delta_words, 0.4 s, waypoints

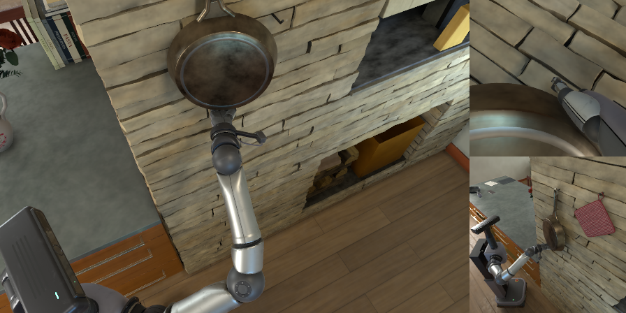R -27 640 634, 3 -63 77, -26 74 62, 0, tips 45 84 66, 19 42 61, 4 43 60, -10 44 61. Camera 2170, 0 84 55, 100 0 0

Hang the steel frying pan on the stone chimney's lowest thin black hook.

R right 2 up 3 near 4 tipnear 1 cw 4 tipleft 2t500500500i500500497m500500497r500499497
